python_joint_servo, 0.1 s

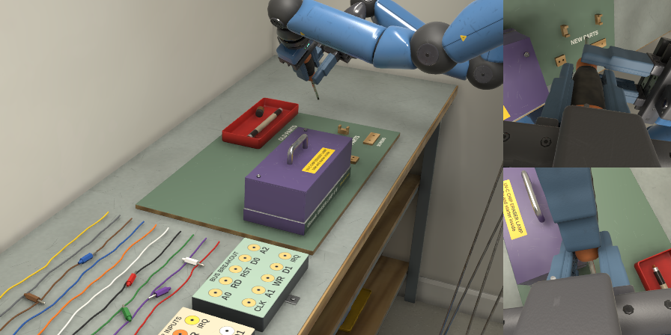R joints 30 -3 121 44 -91 -70, 491 -277 248, 62 44 -65, 70 -68 20, 26. L joints -35 46 55 40 -95 -7, 502 -258 270, -33 -56 -76, -62 -48 62, 30. Torso joints 819. Base. Camera 788 1435 873, -9 -89 -45, -100 8 2
right.servo_j([0.532, -0.055, 2.107, 0.771, -1.596, -1.213])
right.gripper.move(0.026)
left.servo_j([-0.614, 0.804, 0.954, 0.703, -1.660, -0.114])
left.gripper.move(0.030)
torso.move(0.819)
base.move(0.000, 0.000, 0.000)

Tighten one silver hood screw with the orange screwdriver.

right.servo_j([0.533, -0.051, 2.103, 0.775, -1.605, -1.212])
right.gripper.move(0.000)
left.servo_j([-0.614, 0.804, 0.953, 0.702, -1.660, -0.126])
left.gripper.move(0.000)
